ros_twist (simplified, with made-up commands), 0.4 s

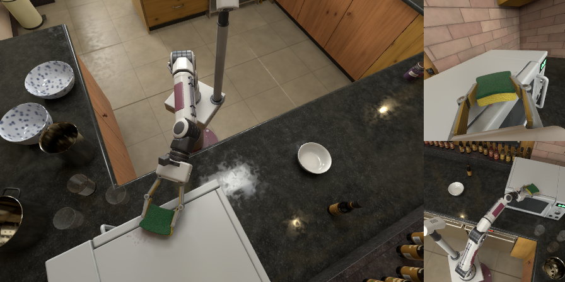R 721 399 1347, 93 24 -27, 25 -97 0, 83. Camera 715 559 2050, -38 -20 -90, -51 86 3

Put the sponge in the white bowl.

twist: {linear: {x: 0.102, y: -0.030, z: 0.001}, angular: {x: 0.00, y: 0.00, z: 0.00}}
gripper: {position: 0.081}
